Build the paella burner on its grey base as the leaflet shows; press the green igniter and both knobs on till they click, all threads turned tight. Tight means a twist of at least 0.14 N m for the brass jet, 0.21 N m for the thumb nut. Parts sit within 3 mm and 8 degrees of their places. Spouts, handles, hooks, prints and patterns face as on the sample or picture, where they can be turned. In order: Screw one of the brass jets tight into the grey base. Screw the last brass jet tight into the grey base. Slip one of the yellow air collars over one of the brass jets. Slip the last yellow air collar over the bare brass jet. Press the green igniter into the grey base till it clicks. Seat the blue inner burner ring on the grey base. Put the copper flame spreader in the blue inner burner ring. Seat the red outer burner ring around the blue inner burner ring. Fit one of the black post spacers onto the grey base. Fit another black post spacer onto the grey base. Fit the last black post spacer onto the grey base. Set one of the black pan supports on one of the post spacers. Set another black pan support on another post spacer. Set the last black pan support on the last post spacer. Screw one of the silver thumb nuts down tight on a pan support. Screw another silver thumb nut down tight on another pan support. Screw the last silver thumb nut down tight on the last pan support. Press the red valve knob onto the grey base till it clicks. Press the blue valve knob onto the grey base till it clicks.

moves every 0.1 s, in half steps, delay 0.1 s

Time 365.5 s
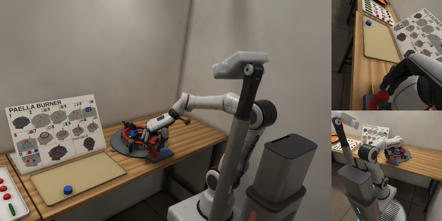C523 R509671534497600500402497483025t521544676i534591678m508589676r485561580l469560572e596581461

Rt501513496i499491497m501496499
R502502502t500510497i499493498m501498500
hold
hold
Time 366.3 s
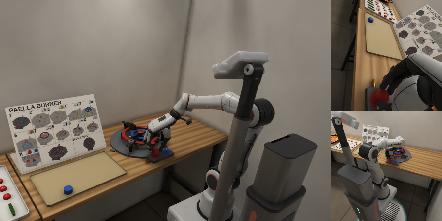C523 R511673536500600499402500482026t521544676i534591678m509590677r485561580l469560572e594580463

R502510500
R502510500t502511497i499492498m500496499
Rt502513496i498491498m499495498
R502502502t502515495i498490497m499494497
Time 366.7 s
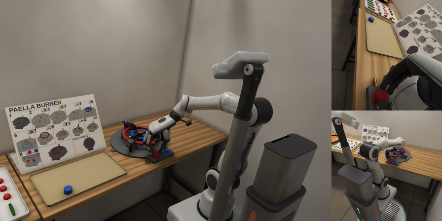C523 R511675536500600498402499482026t521544676i534591678m509590677r485561580l469560572e593580464

Rt501510497i499492498m500496498
hold
R502500500t501514496i498489497m500494498
R502506500t503528490i497483494m499488495r500500501l501499501
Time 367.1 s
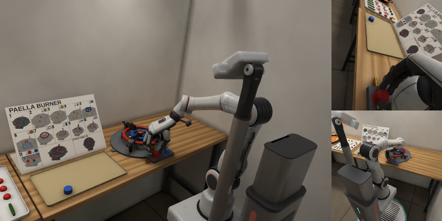C523 R511676536500600498402499482025t521544676i534591678m509590677r485561580l469560572e593580464

R502512500t505543481i496475491m499480491
R502514500t506545480i496474490m499480491
R500514500i496473490m500479491r500500499
R500518500r500501499l500501499
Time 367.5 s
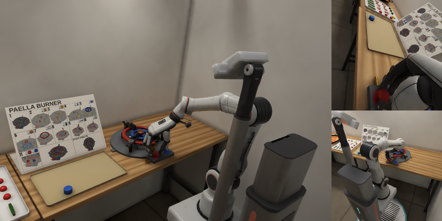C523 R511677536500600498402499482022t521546675i534591678m508589676r486561581l469559573e593580465

R502522500m500481492
R502528500t506545479i495475491m499480491r500501499
R502530500
hold
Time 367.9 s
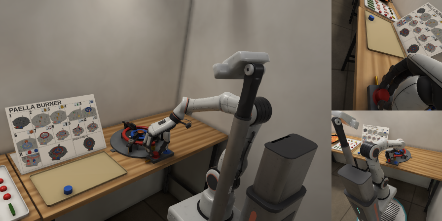C523 R511678536499600498402499482022t521546675i536590677m509588676r486561580l469560572e593579465

R502526498
hold
R502522498
R502520498
R502514498
R502508498
